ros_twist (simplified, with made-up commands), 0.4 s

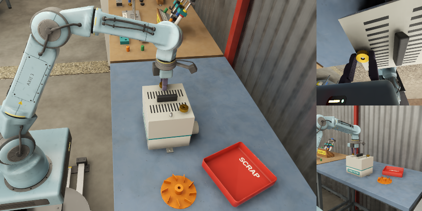R 580 102 163, 0 1 -100, -1 -100 -1, 29. Base. Camera 437 -581 715, 13 72 -68, 99 -15 3

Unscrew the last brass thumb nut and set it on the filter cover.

twist: {linear: {x: 0.018, y: 0.008, z: 0.000}, angular: {x: 0.00, y: 0.00, z: 1.48}}
gripper: {position: 0.000}
cmd_vel: {linear: {x: 0.000, y: 0.000}, angular: {z: 0.000}}
